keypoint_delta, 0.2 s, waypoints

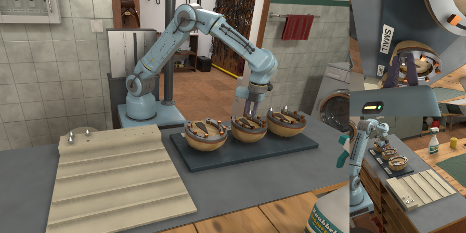R 318 368 820, 0 100 1, 81 1 -58, 17. Base. Camera 486, 1 44 90, 100 -3 0

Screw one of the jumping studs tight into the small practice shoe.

R496506497519500496481500505 B500500500
